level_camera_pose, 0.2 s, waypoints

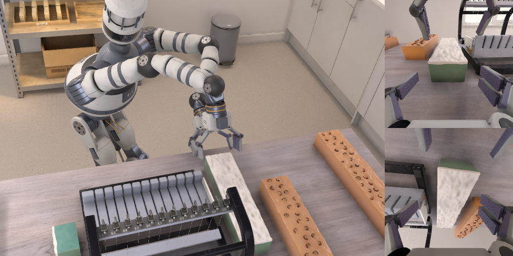R 171 1004 990, 17 90 -40, 92 0 40, 120. L 163 1073 1071, 26 21 -94, -96 0 -27, 120. Camera 1122, 5 67 74, 100 -8 0
R543751498517590460592500540120 L541768518526521406404500473120

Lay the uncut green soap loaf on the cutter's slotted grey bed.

R543751497 L543770512
